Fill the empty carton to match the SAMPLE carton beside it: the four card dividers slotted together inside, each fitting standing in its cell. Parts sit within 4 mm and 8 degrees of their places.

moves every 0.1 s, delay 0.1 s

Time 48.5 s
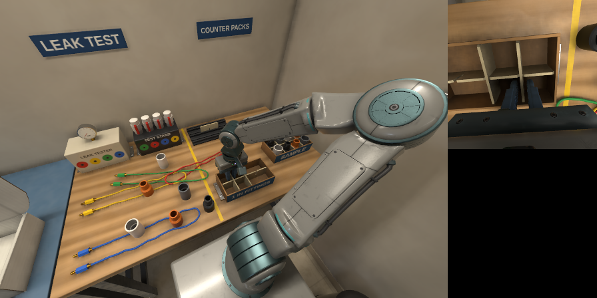C546 R512648346500600500409500458016e574543303 E474546

R500477501
R498464505500497500500e508501488
R495459511500494500500e507503495
R492469520500488500500e502505510
R488483528500484500503e496507525
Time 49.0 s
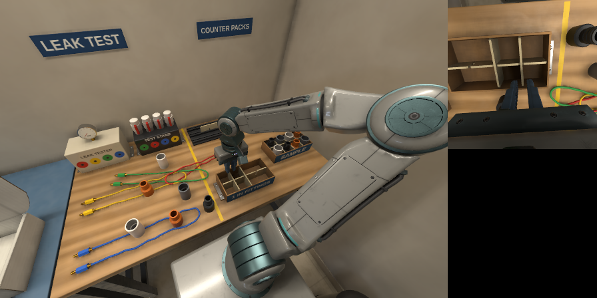C546 R511633349500600501412500453016e576544300 E474546

R486494533499482500500e494510534
R486498533500481500500e493512536
R487499532500481500500e493514535
R487499532500481500500e492515533
R486499533501481500500e492516532
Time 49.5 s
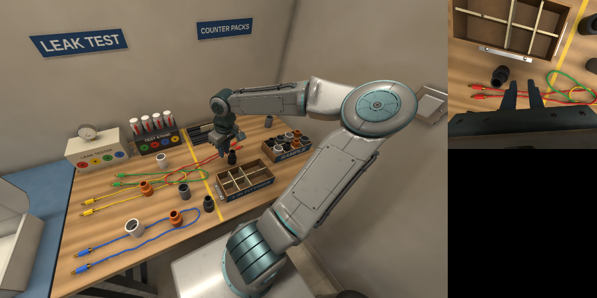C546 R504630366500600499432499426019e573551318 E474546

R486499532501482500503e491517531
R487500532501482500500
R487500532500482500504
R486499532500481500500
R486499533501481500500
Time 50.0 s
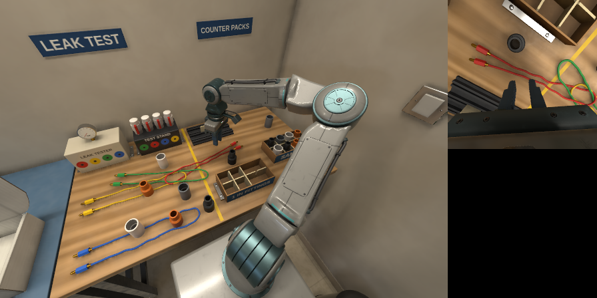C546 R497630383500600499461499408023e567560334 E474546

R487499532501482500500
R487499532501482500500
R486499532500482500503
R486499533500481500500
R487500532501481500500
